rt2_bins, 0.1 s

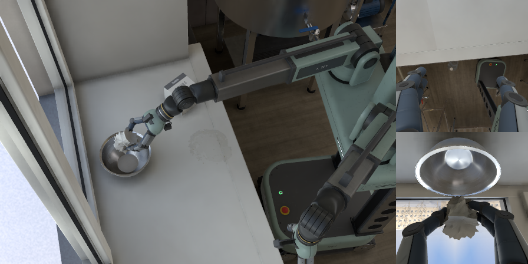R 882 70 1130, 78 22 -59, -28 96 -1, 37, tips 0 -31 146, 12 21 147, -12 26 147. L 439 545 1237, 0 0 -100, 0 -100 0, 126, tips 0 75 145, 12 -74 147, -12 -74 147. Camera 764 910 2535, -7 -52 -85, -99 13 0

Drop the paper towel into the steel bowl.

0 128 128 128 128 128 128 210 128 128 128 128 128 128 128 128 128 128 128 128 128 128 128 0 128 128 128 128 128 128 128 128 128
